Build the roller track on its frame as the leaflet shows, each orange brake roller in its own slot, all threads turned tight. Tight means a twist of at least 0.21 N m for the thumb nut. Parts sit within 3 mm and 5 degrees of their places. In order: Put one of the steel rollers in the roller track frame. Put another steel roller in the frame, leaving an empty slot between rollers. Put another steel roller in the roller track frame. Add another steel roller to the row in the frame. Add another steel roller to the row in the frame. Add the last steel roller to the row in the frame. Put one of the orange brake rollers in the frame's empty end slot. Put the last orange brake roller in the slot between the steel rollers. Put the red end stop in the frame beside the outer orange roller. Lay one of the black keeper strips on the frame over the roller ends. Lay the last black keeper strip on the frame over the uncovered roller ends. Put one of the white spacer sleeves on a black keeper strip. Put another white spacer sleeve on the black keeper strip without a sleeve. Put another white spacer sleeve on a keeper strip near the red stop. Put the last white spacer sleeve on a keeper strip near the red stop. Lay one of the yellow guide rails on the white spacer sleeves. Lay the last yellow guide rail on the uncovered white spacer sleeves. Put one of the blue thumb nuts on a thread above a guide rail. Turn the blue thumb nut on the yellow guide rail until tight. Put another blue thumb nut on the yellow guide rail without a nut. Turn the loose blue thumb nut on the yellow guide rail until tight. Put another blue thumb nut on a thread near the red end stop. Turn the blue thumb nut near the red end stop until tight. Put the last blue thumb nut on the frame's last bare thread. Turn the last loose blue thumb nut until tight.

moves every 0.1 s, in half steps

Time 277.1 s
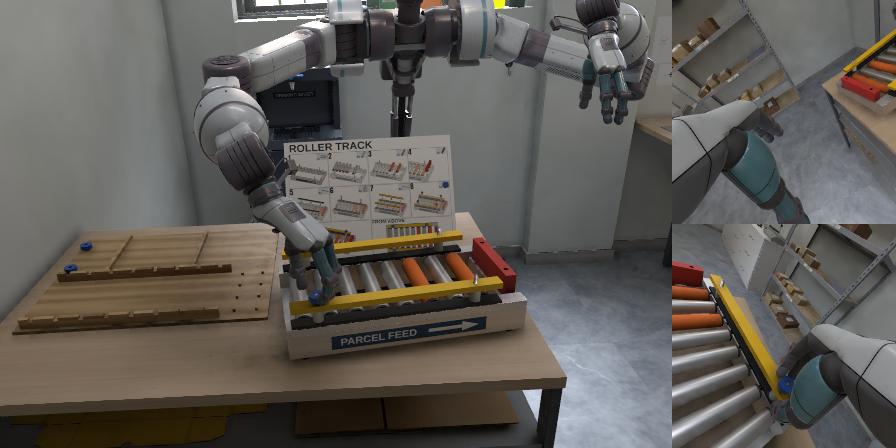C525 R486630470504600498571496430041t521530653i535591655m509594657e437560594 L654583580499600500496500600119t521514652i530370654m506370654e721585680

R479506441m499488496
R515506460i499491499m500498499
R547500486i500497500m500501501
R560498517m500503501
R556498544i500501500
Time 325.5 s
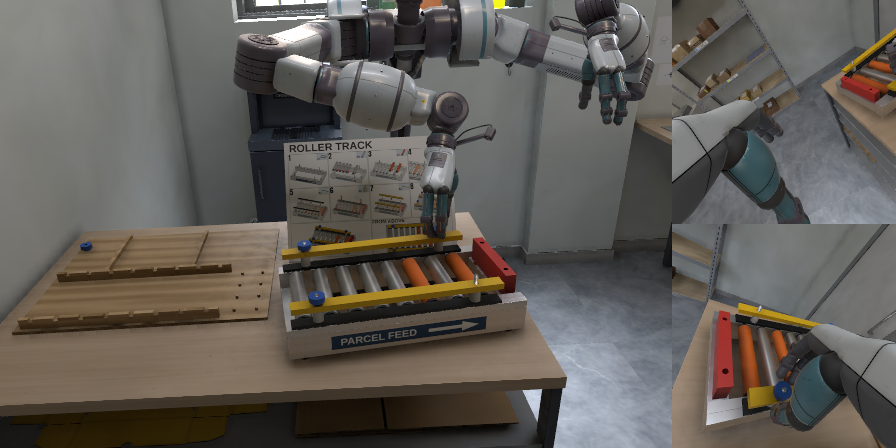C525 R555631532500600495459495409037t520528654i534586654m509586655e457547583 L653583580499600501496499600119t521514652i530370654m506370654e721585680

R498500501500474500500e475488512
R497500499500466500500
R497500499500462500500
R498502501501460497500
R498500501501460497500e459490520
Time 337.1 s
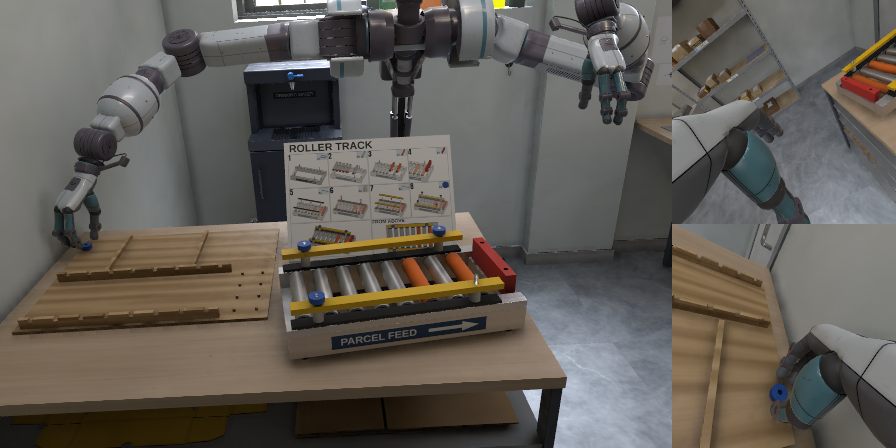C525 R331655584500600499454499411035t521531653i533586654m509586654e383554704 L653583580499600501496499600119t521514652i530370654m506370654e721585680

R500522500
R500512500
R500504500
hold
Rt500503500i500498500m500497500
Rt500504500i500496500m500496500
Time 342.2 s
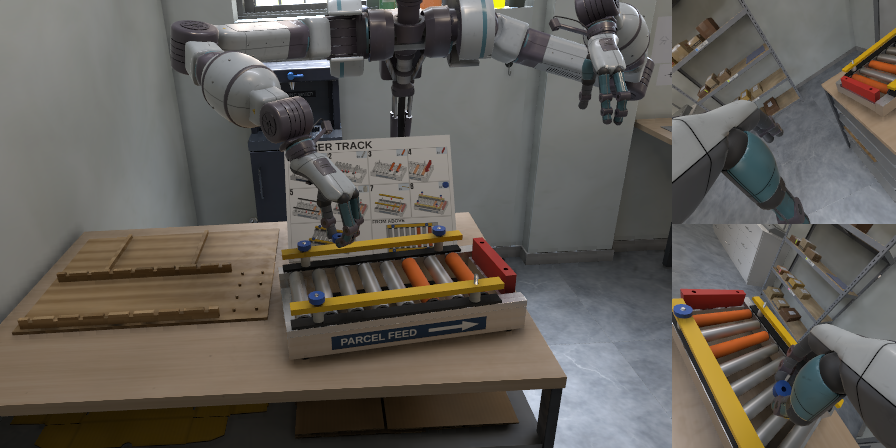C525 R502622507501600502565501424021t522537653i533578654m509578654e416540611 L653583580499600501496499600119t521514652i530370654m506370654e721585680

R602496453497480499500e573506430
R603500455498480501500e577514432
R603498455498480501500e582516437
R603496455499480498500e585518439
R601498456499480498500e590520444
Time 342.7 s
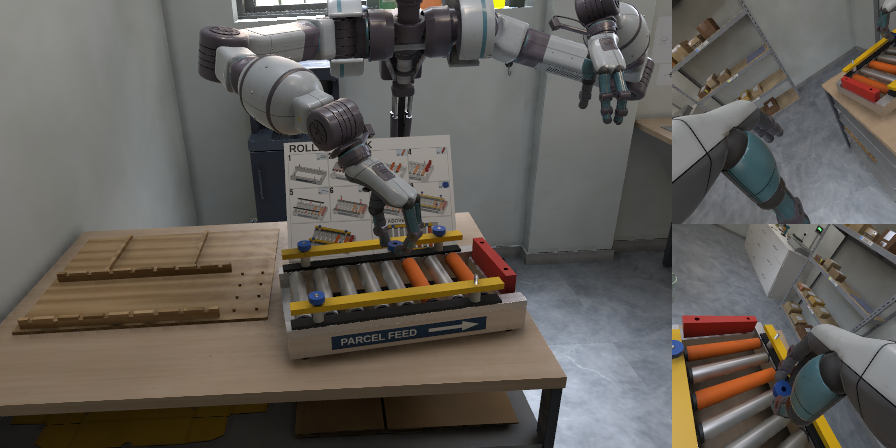C525 R529621494501600502579500438021t522537653i533578654m509578654e437543593 L653583580500600500496500600119t521514652i530370654m506370654e721584680

R601502456500480500500e597524444
R602496453497482499500e600522449
R601500456497482499500e605526454
R598498458497482499500e609526458
R579504466498484501500e595522470
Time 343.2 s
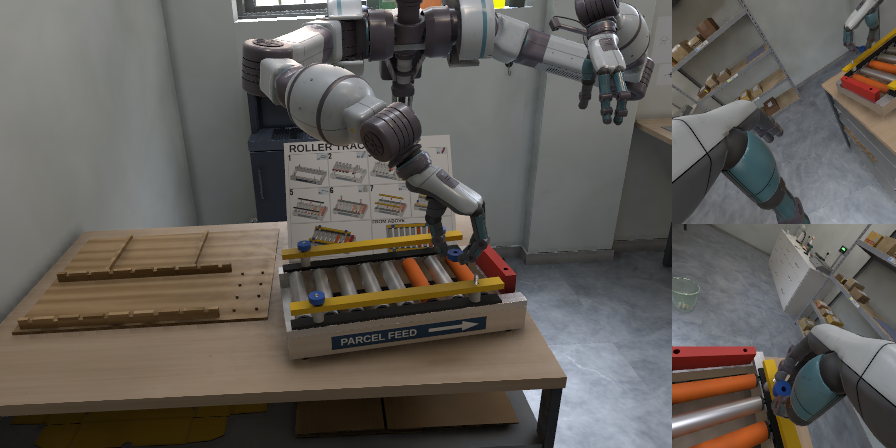C525 R556621482501600502588500453021t522537653i533578654m509578654e465550580 L653583580500600501496499600119t521514652i530370654m506370654e721584680

R548524480498490501500
R519526489
R503514496
hold
hold
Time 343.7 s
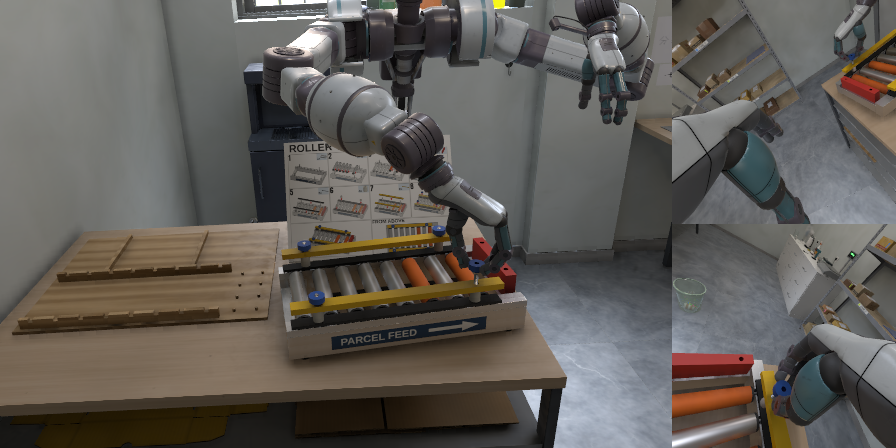C525 R562625479501600501590500457021t522537653i533578654m509578654e474554578 L653583580499600501496499600119t521514652i530370654m506370654e721585680

hold
hold
R501508497504500500500
R500514496508500498500
R501518497
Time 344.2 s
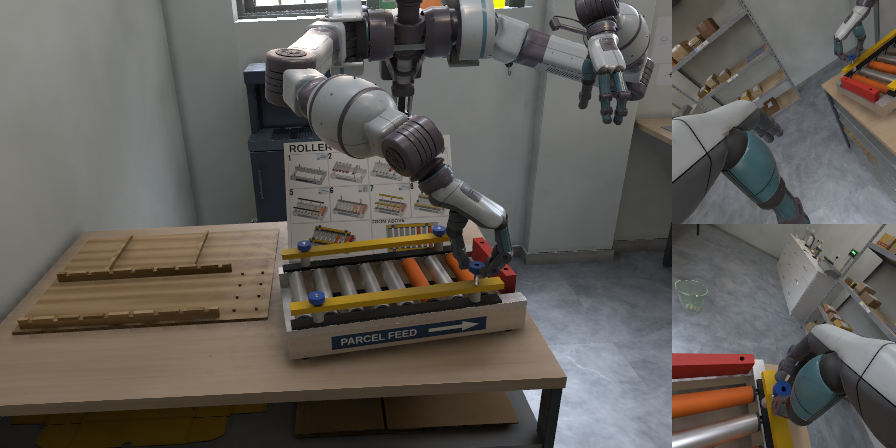C525 R563627479501600504590501457021t522537653i533578654m509578654e476556577 L653583580499600501496499600119t521514652i530370654m506370654e721585680

R502516499
R500512500
hold
hold
hold
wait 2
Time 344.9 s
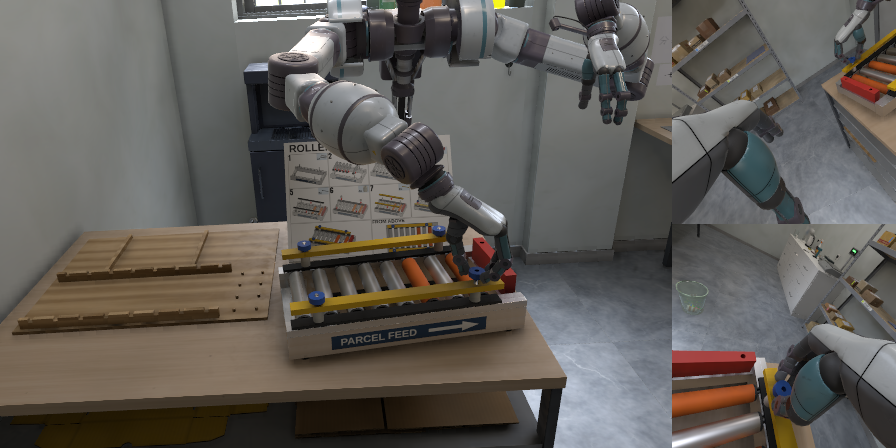C525 R563629479502600505590501457021t522537653i533578654m509577654e476557577 L653583580499600501496499600119t521514652i530370654m506370654e721585680

R499498503
hold
hold
hold
R500508500
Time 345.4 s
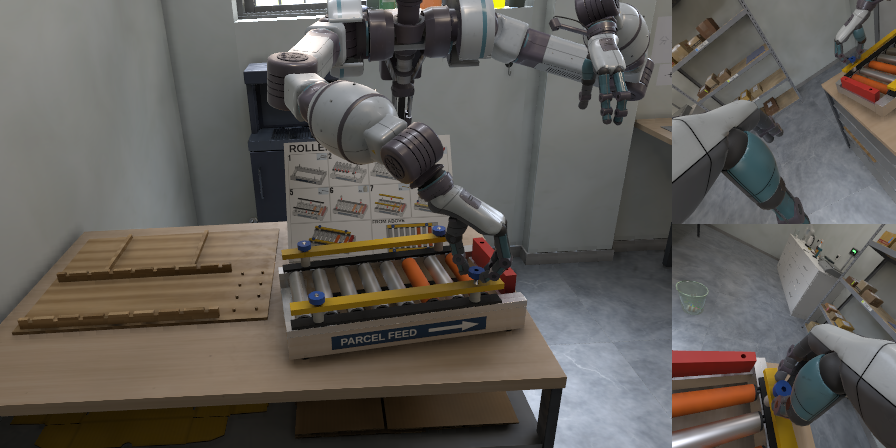C525 R563629479502600505590500457021t522537653i533578654m509578654e476557577 L653583580499600501496499600119t521514652i530370654m506370654e721585680

R500514500t501508498i500496499m500497499
R500512500t500503500i500499500m500499500
Rt500499500i500501500m500501500
hold
Rt500499500i500501500m500501500
Ri500501500m500501500
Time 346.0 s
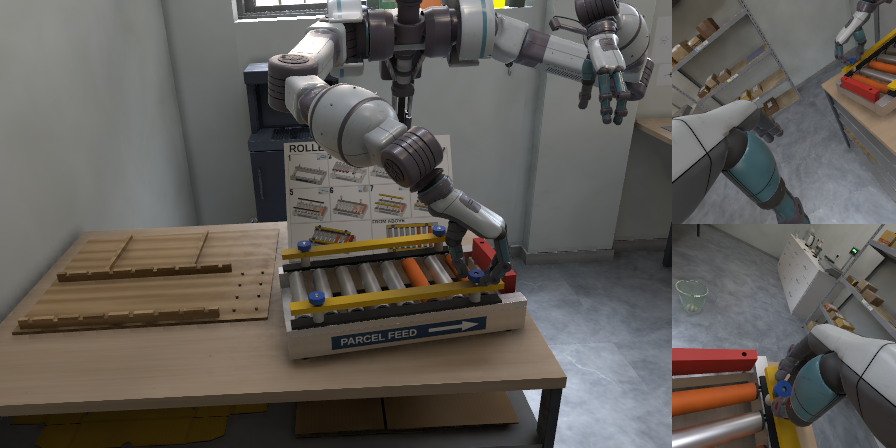C525 R563631479502600505590500457024t521535653i534580655m509579654e476558577 L653583580499600501496499600119t521514652i530370654m506370654e721585680

Rt501497500i500503500m500503500
Rt501494500i500505500m500507500
Rt500496500
Ri500503500m500503500
R498500496
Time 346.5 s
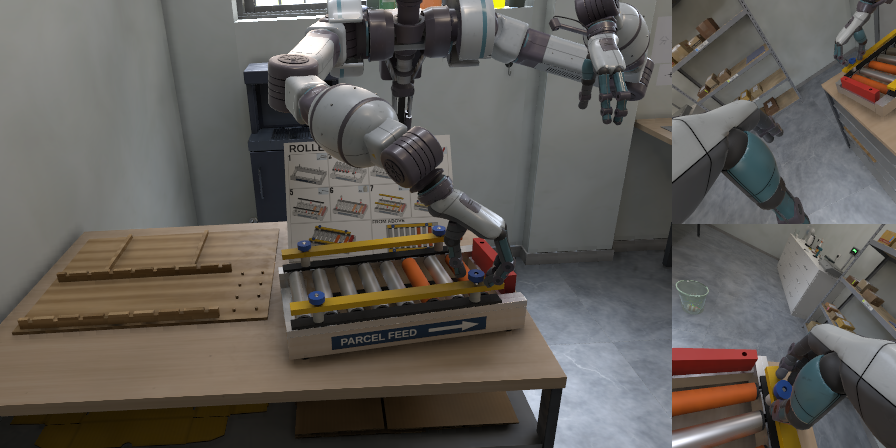C525 R563631479502600505590500457035t522530653i534585655m509586654e476558577 L653583580499600501496499600119t521514652i530370654m506370654e721585680

R489498483496500497500
R483496473492500493500
R502496474493500495500
R529500486e529498495
R544500522e505486497
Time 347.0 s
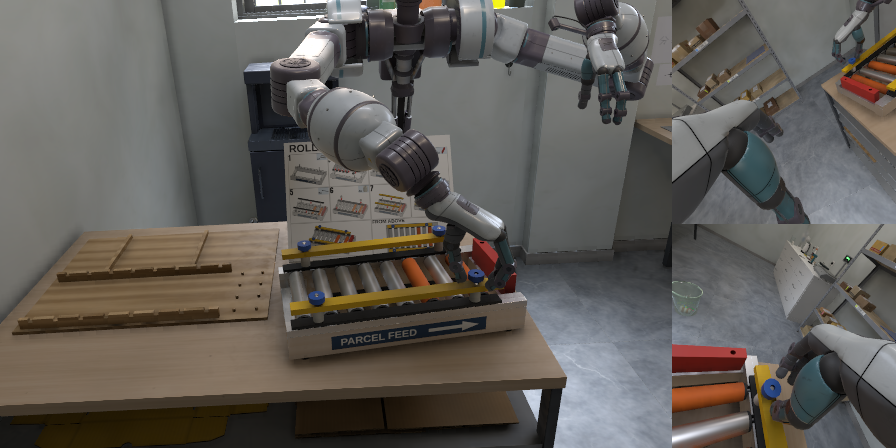C525 R563631474505600501590496457035t522530653i534586655m509586654e479560577 L653583580499600501496499600119t521514652i530370654m506370654e721585680

R538500552e464480506
R514500567e439482513
R491500562t507510499e435486515
R464498529t503505499e445492516
R451502497t500501500e467506511
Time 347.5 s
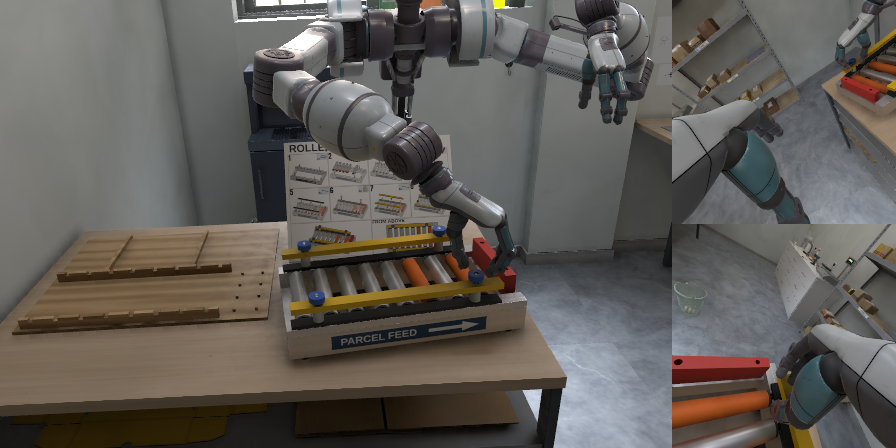C525 R564630487504600500590496457034t522531653i534586655m509586654e467556580 L653583580499600500496500600119t521514652i530370654m506370654e721585680

R450504463e498516501
R456504437e530518493
R478506430m498487498e559518486
R500504438i498494499m499488498e573512483
R528504468i498491499m500498500e559506488
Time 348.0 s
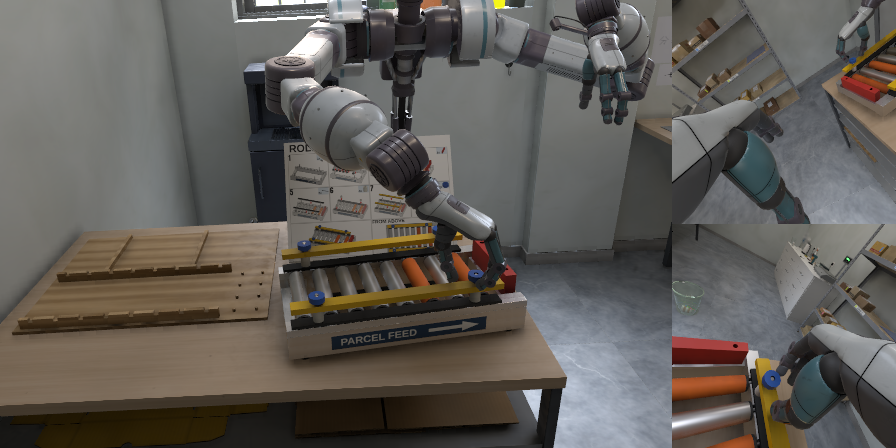C525 R558631474505600501591496458035t521530653i534588655m509584654e476560577 L653583580499600501496499600119t521514652i530370654m506370654e721585680

R549500503i499497499m500502500e531496494
R553496537i500499500e489486501
R538498561i500501500e456480508
R514502570e437482514
R492500559t508508499e435484515
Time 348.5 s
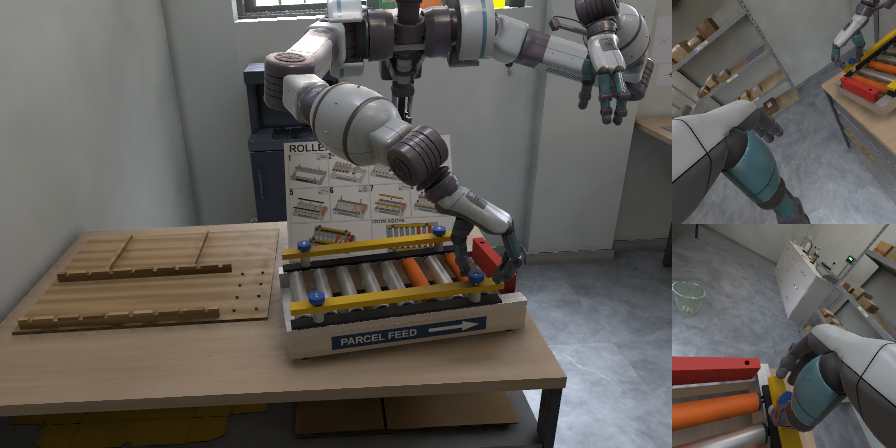C525 R567631483504600500590496457037t520527654i533585654m509586654e472557578 L653583580499600500496499600119t521514652i530370654m506370654e720585680

R463500527t503504499e446494514
R450502496t500501500e467506511
R451500461t499499500e501514502
R456502437e532518492
R476506431m499487497e559518486
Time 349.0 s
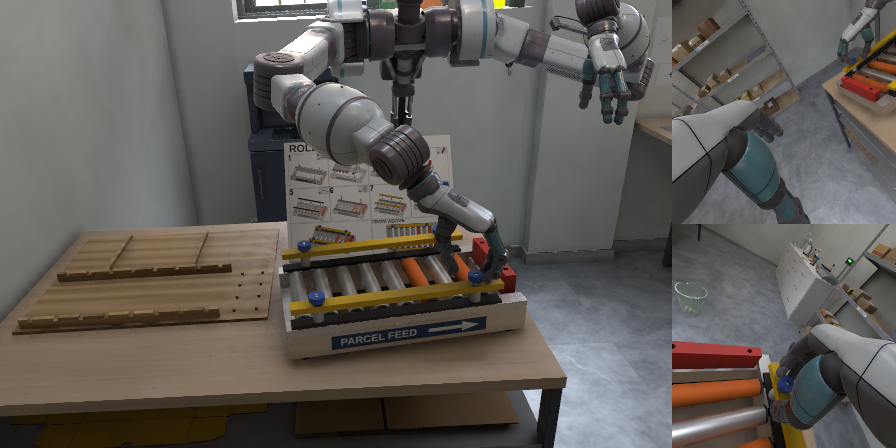C525 R559630481505600500591496459041t522530653i535591655m509593656e469558579 L654583580499600500496499600119t521514652i530370654m506370654e721585680

R500504438m499489497
R528504468i498491499m500498500
R549502503m500501501
R552498536i500499500m500502501
R538498561i500501500e455478506
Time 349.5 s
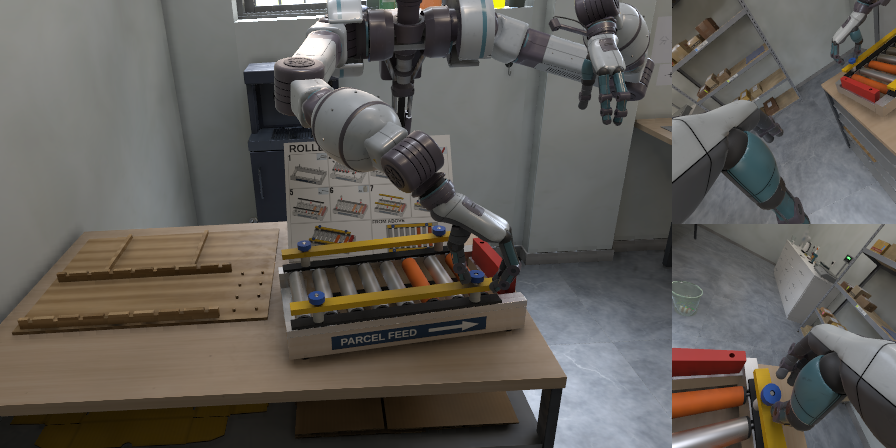C525 R565631475504600501590496457038t517526653i533585654m509585654e479560577 L653583580499600501496499600119t521514652i530370654m506370654e720585680

R514500570t505504500m500501500e436476512
R493500561t507509500e435482515
R464500526t502504500e447492516
R450504496t500501500e467506511
R448502460e501516502
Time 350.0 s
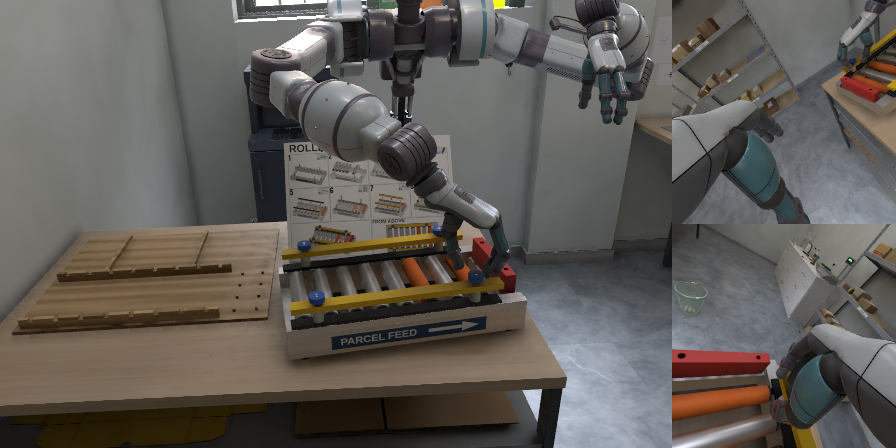C525 R562630486505600500591496458036t522531653i533586654m510590656e466556580 L654583580499600500496500600119t521514652i530370654m506370654e721585680

R455502436t499499500m499495499e532520492
R478506430m498487497e559518486
R500506438i499494499m499489497
R528504468i499491499m500498499
R549500503m500502501
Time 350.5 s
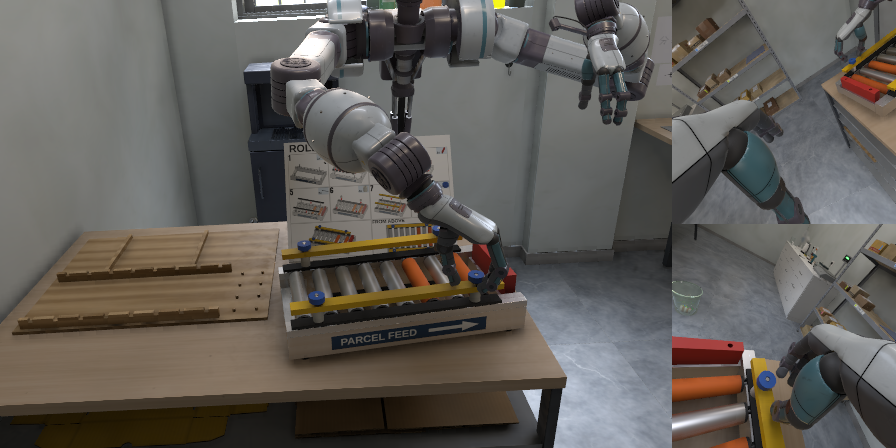C525 R560631472505600501590496457034t521530653i534586654m509583654e479560577 L653583579499600501496499600119t521514652i530370654m506370654e720585680

R551498538i500499500
R537498559i500501500e456476508
R514500567t505504500
R492500559t507509499
R463502527t503504500
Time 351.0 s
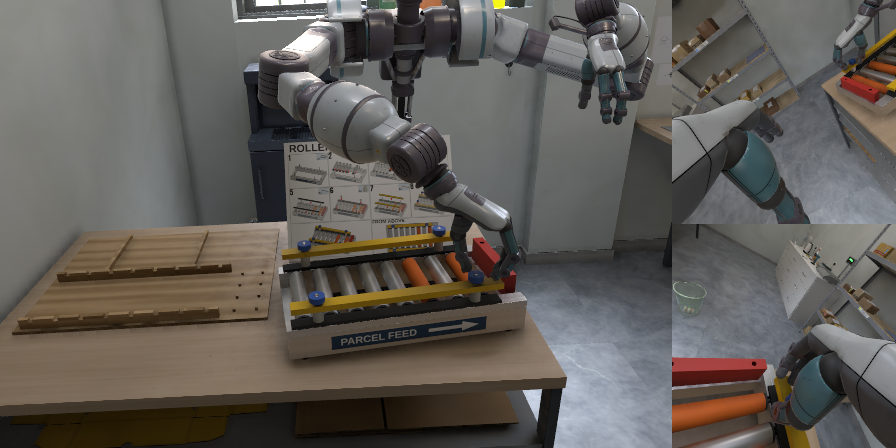C525 R566631486504600500590496457035t521530653i534585654m509586655e469556579 L653583580499600500496500600119t521514652i530370654m506370654e720585680

R448502497t500501500
R449502462t499499500e500512500
R455502436e534514491
R477504428m499487497e560516485
R500504438m500488496e574514485
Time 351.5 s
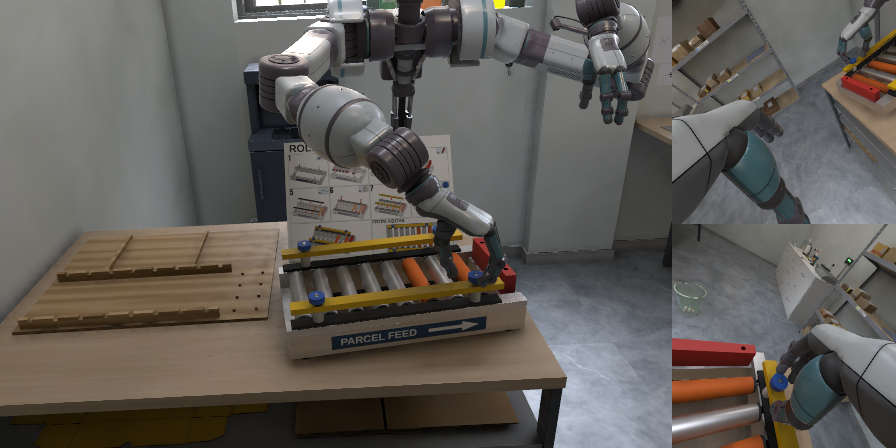C525 R558630477505600501591496458039t521530653i535593655m509587655e472559578 L654583580499600500496500600119t521514652i530370654m506370654e721585680

R528506468i498491499m500497499e559506488
R551502502m500501500e533496493
R553500537i500499500m500503501e491486500
R537496559i500501500
R513498568t505505500
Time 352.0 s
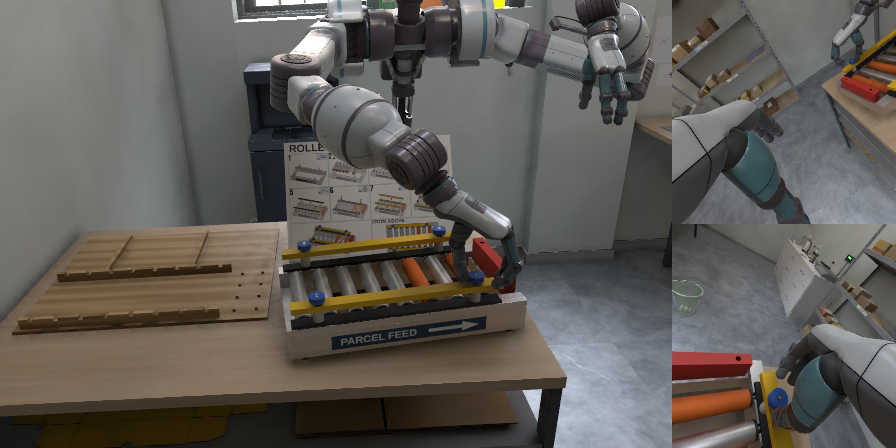C525 R566631479504600500590497457042t516523653i534585654m509585654e476558577 L653583580499600501497499600119t521514652i530370654m506370654e720585680

R492500559t507509500
R463500527t503504500
R449502494t500501500e467502511
R449502462t499499500e501510502
R455504436m499495499e532516492
